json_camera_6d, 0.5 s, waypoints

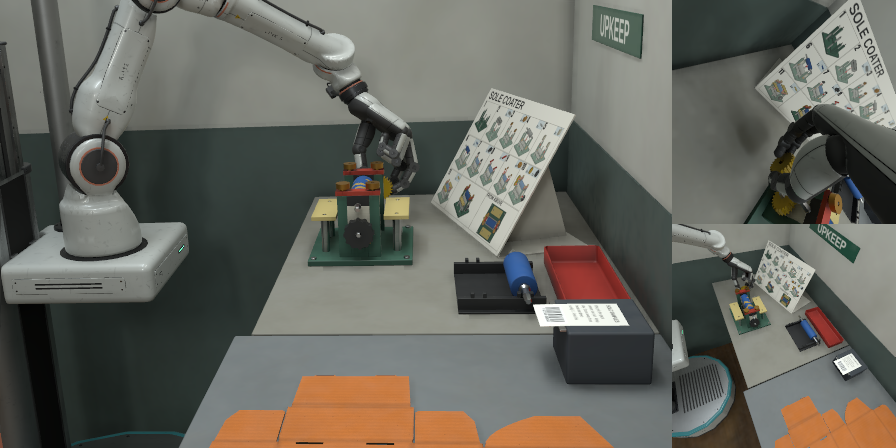R 96 -88 1848, -11 99 -2, 99 11 12, 31, tips 23 39 176, 33 84 176, 9 99 178, -14 60 79, -31 60 72. Base. Camera 532, -5 -96 -28
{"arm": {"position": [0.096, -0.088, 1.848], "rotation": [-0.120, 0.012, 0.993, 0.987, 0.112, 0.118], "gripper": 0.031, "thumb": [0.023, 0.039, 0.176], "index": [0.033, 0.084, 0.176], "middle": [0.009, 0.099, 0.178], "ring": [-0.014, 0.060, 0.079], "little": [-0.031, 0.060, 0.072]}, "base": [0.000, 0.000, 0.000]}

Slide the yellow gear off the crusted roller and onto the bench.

{"arm": {"position": [0.137, -0.037, 1.880], "rotation": [-0.079, 0.037, 0.996, 0.996, -0.031, 0.080], "gripper": 0.030, "thumb": [0.023, 0.038, 0.176], "index": [0.033, 0.084, 0.176], "middle": [0.009, 0.100, 0.179], "ring": [-0.014, 0.060, 0.079], "little": [-0.031, 0.060, 0.072]}, "base": [0.000, 0.000, 0.000]}
